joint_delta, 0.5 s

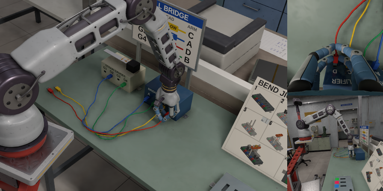R joints 26 68 86 0 26 -106, 664 -268 53, 0 0 -100, 17 98 0, 0, tips 18 -4 147, 18 6 147, -18 14 146, -18 -10 145. Torso joints 621. Base. Camera -463 -612 1141, 71 28 -64, 42 -91 6

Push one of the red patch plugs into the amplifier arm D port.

R498510472500518502501t500532478i500458467m500459472r500538474 B500500500
